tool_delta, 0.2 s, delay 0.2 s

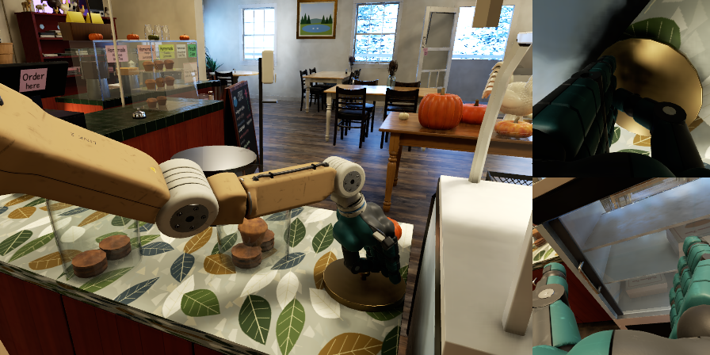R 357 458 -5, 28 17 95, 88 34 -32, 156, tips 0 -96 181, 43 93 184, 14 93 184, -14 93 184, -43 93 184. L 255 499 737, 39 91 15, -84 42 -33, 0, tips 0 -1 172, 43 -18 196, 14 -18 196, -14 -18 196, -43 -18 196. Camera 569, 0 35 94, 100 0 0

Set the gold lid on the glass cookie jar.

R500500500500500500500 L499510522500500500500t500498499i500500501m500500500r500500500l500501500
